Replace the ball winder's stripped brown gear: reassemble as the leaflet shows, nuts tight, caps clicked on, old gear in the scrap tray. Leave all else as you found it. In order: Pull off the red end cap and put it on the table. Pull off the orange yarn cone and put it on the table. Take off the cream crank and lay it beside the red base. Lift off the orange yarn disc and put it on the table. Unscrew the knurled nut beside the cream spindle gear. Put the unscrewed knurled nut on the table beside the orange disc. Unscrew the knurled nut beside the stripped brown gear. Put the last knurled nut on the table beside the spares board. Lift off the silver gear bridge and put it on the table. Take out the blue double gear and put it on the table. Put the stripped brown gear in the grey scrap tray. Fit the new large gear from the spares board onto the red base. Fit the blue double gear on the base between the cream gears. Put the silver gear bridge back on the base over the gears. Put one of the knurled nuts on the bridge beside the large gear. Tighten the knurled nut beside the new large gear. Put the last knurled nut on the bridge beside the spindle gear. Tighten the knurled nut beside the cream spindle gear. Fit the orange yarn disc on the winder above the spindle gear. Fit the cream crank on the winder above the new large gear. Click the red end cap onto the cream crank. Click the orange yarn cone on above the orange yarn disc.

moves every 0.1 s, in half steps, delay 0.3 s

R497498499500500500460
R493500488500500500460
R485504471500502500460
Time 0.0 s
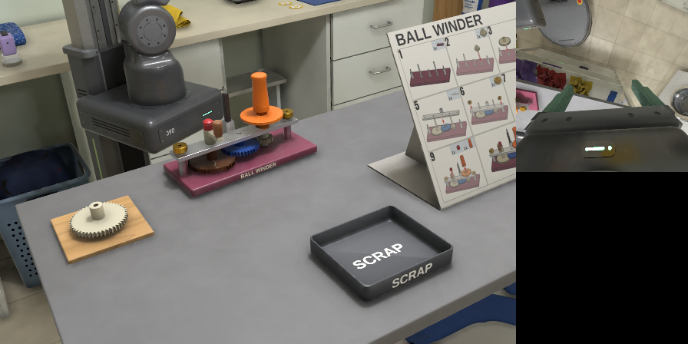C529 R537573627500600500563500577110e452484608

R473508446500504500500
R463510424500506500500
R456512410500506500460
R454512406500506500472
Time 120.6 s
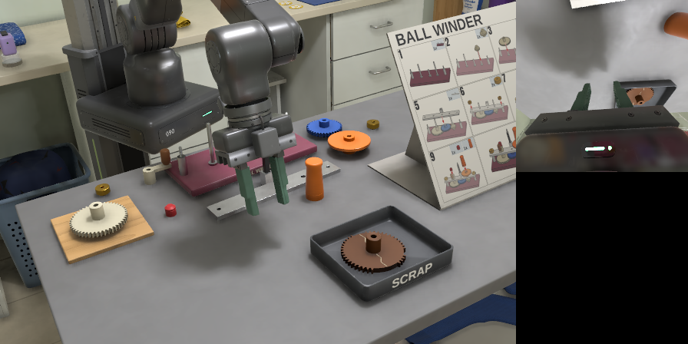C529 R490619436512597480586500551042e463516527

R395492528508502505500
R395492528508502505500
R395490528509502507500
R395492528511502507500
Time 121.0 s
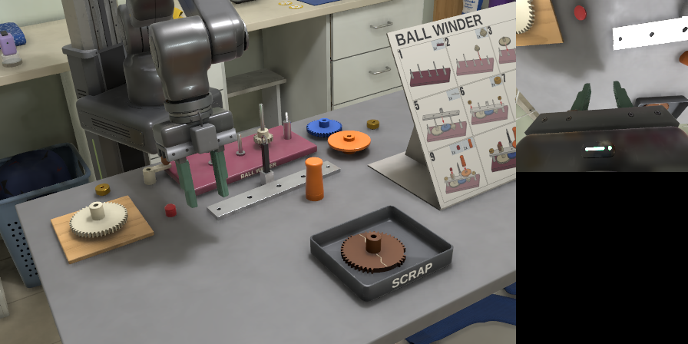C529 R470618441508599486587500550042e453511528

R397492528510502505500
R399494527508500505500
R407496524508500505500
R430508520507502506500
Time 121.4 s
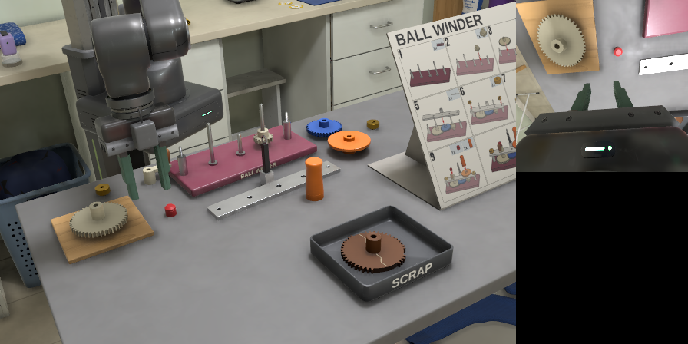C529 R444616448504600494587500549042e443507530

R456520512
R479526508
R491526505501500502500
R499520503
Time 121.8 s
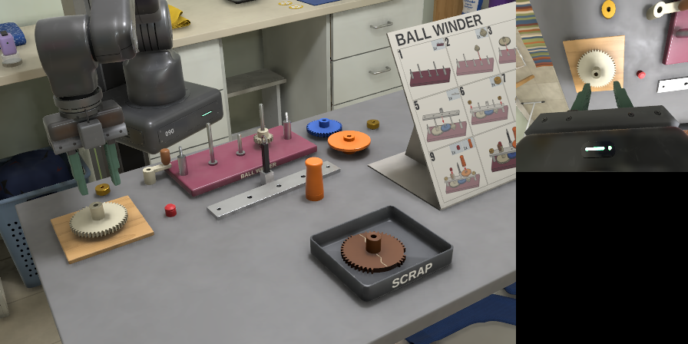C529 R428618452500600499588500548042e436507529

R501512502
hold
hold
hold
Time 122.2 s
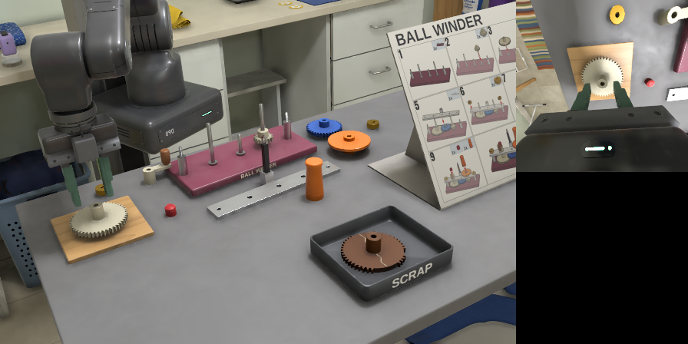C529 R427622452500600499588501548042e436509527

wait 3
R501510502
R501524502
R501526502
R499518503
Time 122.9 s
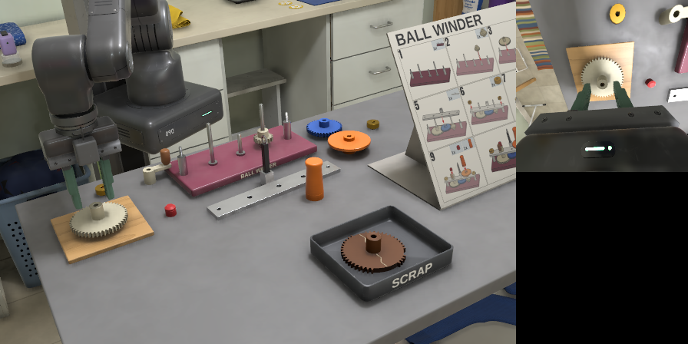C529 R427624452499600499588501548042e436509526

R499512503
R499508503
hold
hold
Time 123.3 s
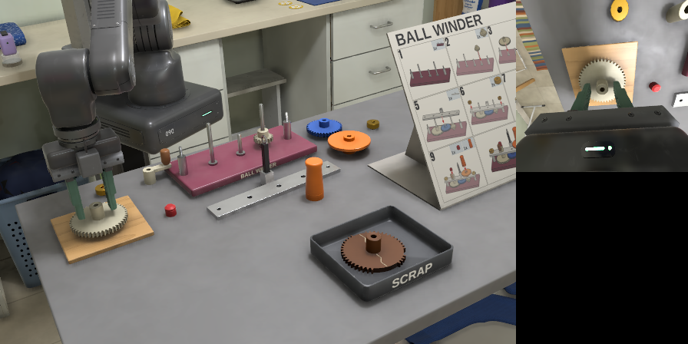C529 R427629452499600499588501548042e436511524

R501498504
hold
R501498502502500499460
R499498503502500499460
R499498503499500498460
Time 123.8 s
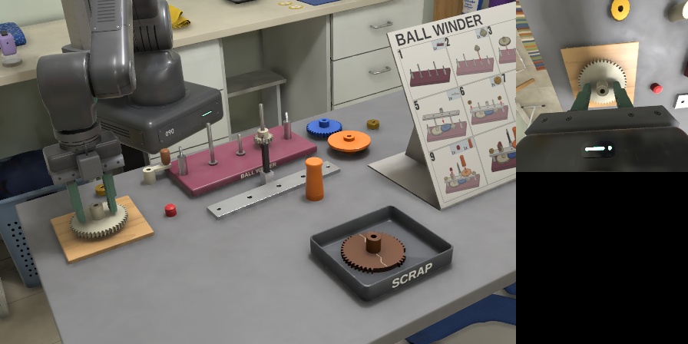C529 R427629452499600499588501548042e437511524

R501498502497500499462
hold
hold
R499494503
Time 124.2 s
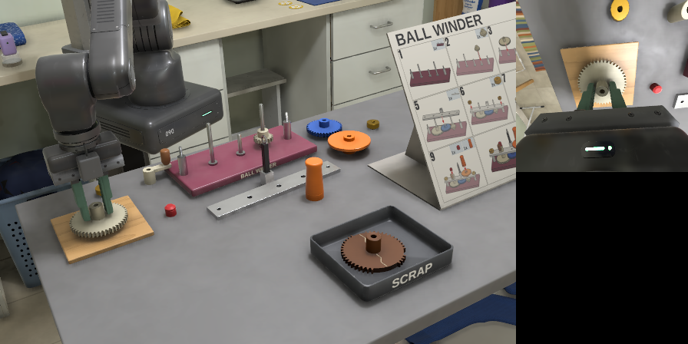C529 R427629452500600500588500548021e436512524

R499478503
R502460506
R509446512
R519444523
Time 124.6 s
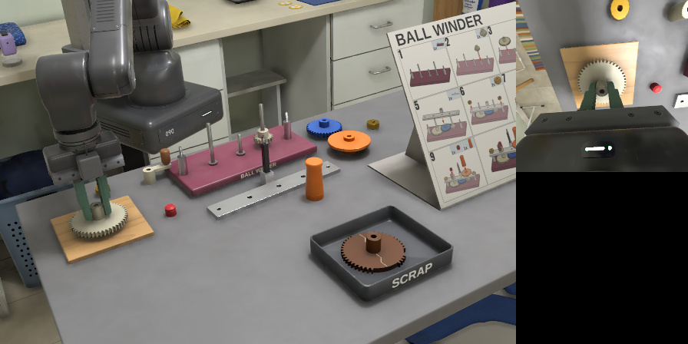C529 R427629452500600500588500548021e436511525

R540450543500498500500
R557460562
R569466570500498500500
R570468574502496499500
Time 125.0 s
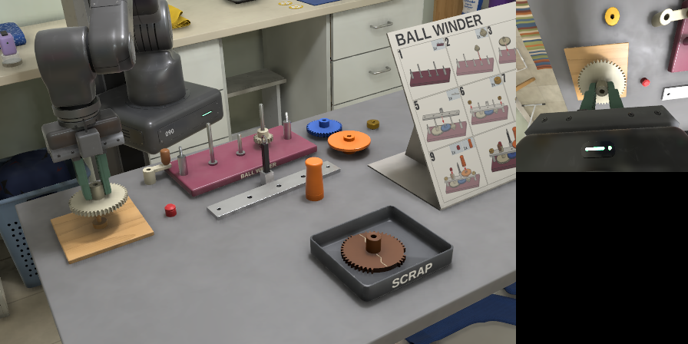C529 R430618455500600499588500548021e438504533

R570466574502496499500
R572466573
R573466575500498500500
R571466576500496500500
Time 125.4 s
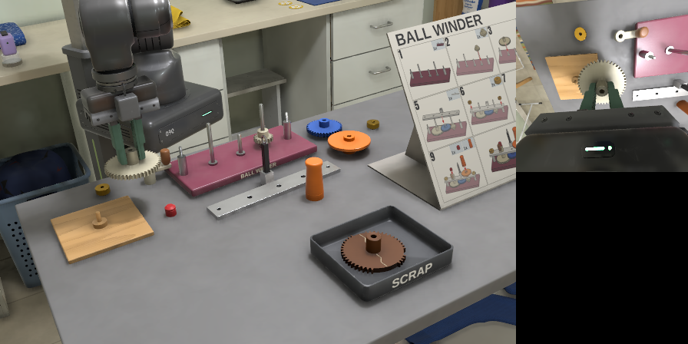C529 R446610470500600499586500550021e443495547

R570468572502496499500
R563472566
R549488550
R532506535500498500500
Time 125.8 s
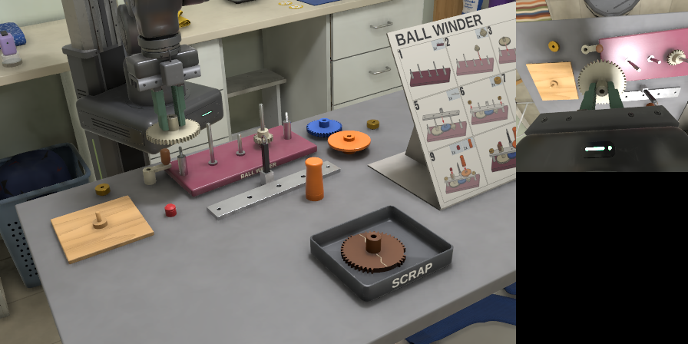C529 R464602488500600499585501553021e447489562

R517520517
R507524508
R501520502
R499512503
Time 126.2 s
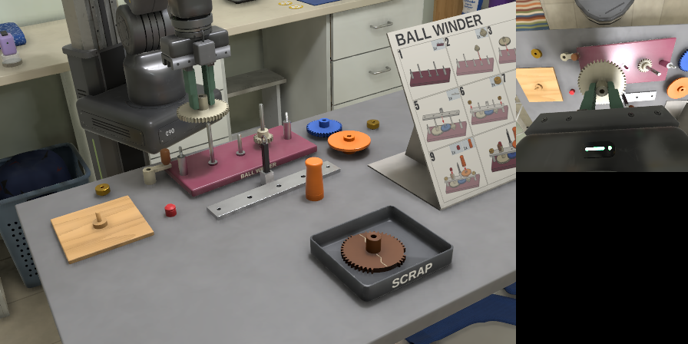C529 R472603496499600500584501554021e449488566

hold
hold
hold
hold
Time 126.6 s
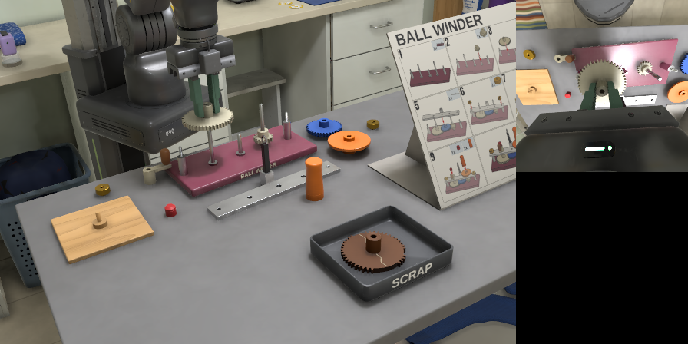C529 R472606496500600500584500553021e450489565

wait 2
R498502501
R500504500
R500508500
R499510503
R499508503
hold
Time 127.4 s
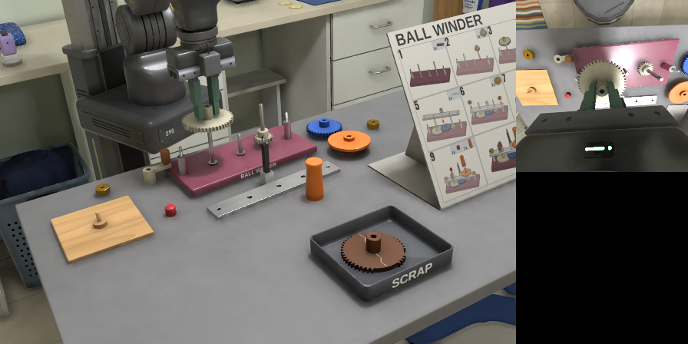C529 R472607496500600500584501553021e450489564

hold
hold
R499514503
R499530503
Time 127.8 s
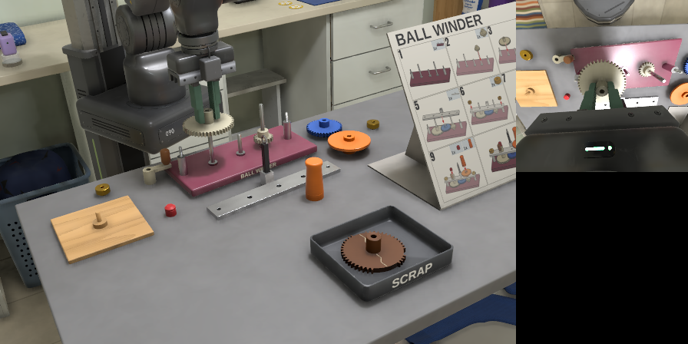C529 R472609496500600500584501553021e451490563

R501544502
R500550500
R499552503
R499546503
R501536502
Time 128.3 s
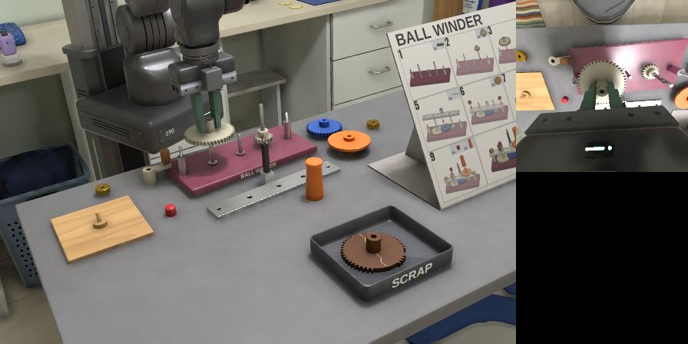C529 R472618496500600500584501553021e454492558

R499524503
R499514503499500498500
R500508500
hold
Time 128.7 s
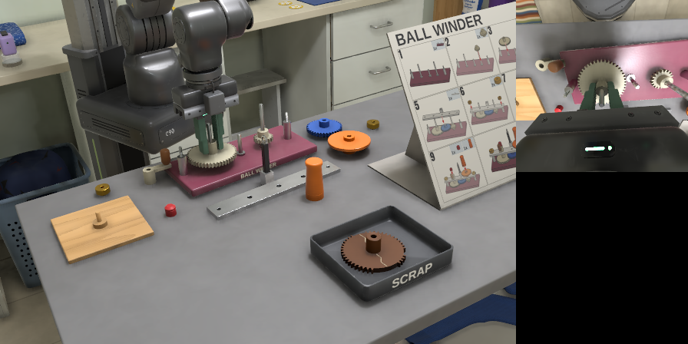C529 R472626496499600500585501553021e457496553

hold
R501500502500500500521
hold
hold
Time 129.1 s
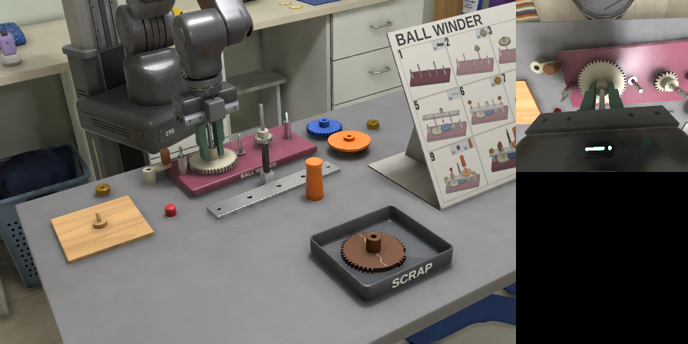C529 R472627496500600500585500553021e457496552

hold
hold
hold
R499494503
R499478503
